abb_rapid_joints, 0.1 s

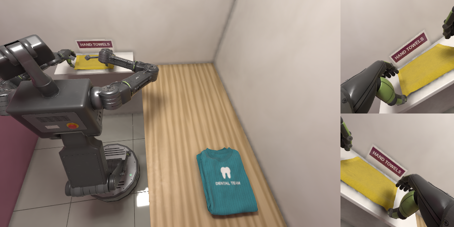R joints 73 42 -76 117 27 -74 72, 554 -110 246, 35 8 -93, 93 7 36, 65, tips 15 7 124, 21 87 125, 4 87 125, -12 88 121, -27 88 109. L joints 58 37 -57 118 21 -83 62, 549 113 249, 36 -6 -93, -93 3 -36, 66, tips 14 -6 125, 21 -87 125, 4 -87 125, -13 -88 122, -28 -90 109. Torso joints 462. Base. Camera -474 -392 1020, 55 -13 -82, -13 -99 7
T_ROB_R: MoveAbsJ [73.3,42.3,-75.6,116.7,27.0,-73.6,72.3], vmax, fine, tool0;
T_ROB_R: g_MoveTo 65.5;
T_ROB_R: Set_thumb [15.0,6.6,124.4];
T_ROB_R: Set_index [21.3,87.1,125.2];
T_ROB_R: Set_middle [3.7,87.1,125.0];
T_ROB_R: Set_ring [-12.5,88.1,121.3];
T_ROB_R: Set_little [-27.4,88.4,109.5];
T_ROB_L: MoveAbsJ [57.9,36.7,-56.9,118.2,20.5,-82.8,62.1], vmax, fine, tool0;
T_ROB_L: g_MoveTo 65.8;
T_ROB_L: Set_thumb [14.4,-6.3,124.6];
T_ROB_L: Set_index [21.1,-87.0,125.4];
T_ROB_L: Set_middle [4.0,-87.2,125.3];
T_ROB_L: Set_ring [-12.7,-88.0,121.6];
T_ROB_L: Set_little [-28.0,-89.7,108.7];
Set_torso [461.9];
Set_base [0.0,0.0,0.0];

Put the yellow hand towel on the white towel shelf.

T_ROB_R: MoveAbsJ [73.9,42.4,-75.2,117.2,27.9,-74.3,72.0], vmax, fine, tool0;
T_ROB_R: g_MoveTo 65.8;
T_ROB_R: Set_thumb [15.0,6.3,124.3];
T_ROB_R: Set_index [21.3,86.8,125.2];
T_ROB_R: Set_middle [3.7,87.9,125.0];
T_ROB_R: Set_ring [-12.4,88.3,121.3];
T_ROB_R: Set_little [-27.5,89.2,109.4];
T_ROB_L: MoveAbsJ [58.4,36.6,-56.6,118.4,21.2,-83.4,61.8], vmax, fine, tool0;
T_ROB_L: g_MoveTo 66.2;
T_ROB_L: Set_thumb [14.5,-6.1,124.5];
T_ROB_L: Set_index [21.0,-87.8,125.3];
T_ROB_L: Set_middle [4.1,-87.4,125.3];
T_ROB_L: Set_ring [-12.6,-88.2,121.6];
T_ROB_L: Set_little [-27.9,-89.7,108.6];
